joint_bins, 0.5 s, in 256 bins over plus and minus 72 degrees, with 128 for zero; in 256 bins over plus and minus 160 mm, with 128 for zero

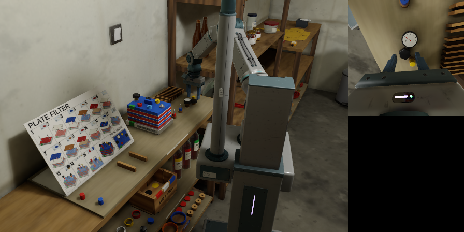R joints -30 49 9 84 -9 47 -117, 537 350 63, 0 0 -100, 35 94 0, 51. Torso joints 528. Base. Camera -1087 77 833, 85 20 -48, 23 -97 0

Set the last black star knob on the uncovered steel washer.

128 132 128 129 127 123 129 118 128 128 128 128
